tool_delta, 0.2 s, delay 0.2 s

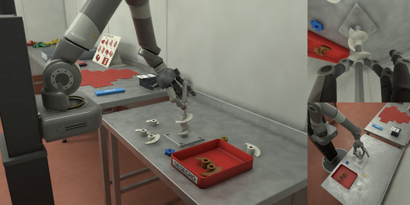R 129 431 1221, 55 83 -14, 33 -5 94, 25, tips 0 -26 176, 30 96 176, 0 23 178, -30 94 176. Camera 610, 0 33 94, 100 1 0

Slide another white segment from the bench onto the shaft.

R516498523499500500485t500515494i500500500m500476491r500500500
